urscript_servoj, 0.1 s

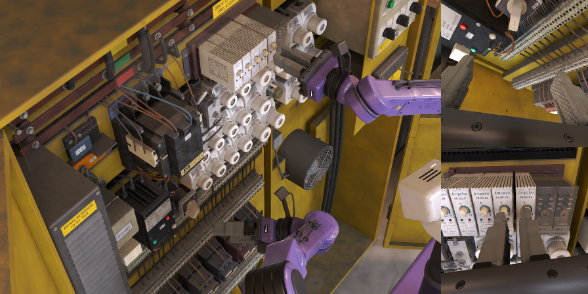R joints 155 50 73 108 39 73 39, 544 -190 1426, 100 0 0, 0 -99 16, 17. L joints 146 0 55 115 37 111 32, 507 59 1092, 85 46 -26, 1 -49 -87, 94. Torso joints 697. Camera -92 670 2351, 46 -47 -75, -76 -65 -6
servoj([2.6994, 0.8666, 1.2687, 1.8901, 0.6861, 1.2821, 0.6865]) # right
rq_move(209) # right
servoj([2.5440, 0.0000, 0.9630, 2.0098, 0.6531, 1.9407, 0.5538]) # left
rq_move(0) # left
set_torso([0.697])

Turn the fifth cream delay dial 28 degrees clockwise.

servoj([2.6837, 0.8855, 1.2453, 1.8530, 0.6979, 1.2198, 0.5898]) # right
servoj([2.5438, 0.0012, 0.9623, 2.0105, 0.6529, 1.9405, 0.5543]) # left
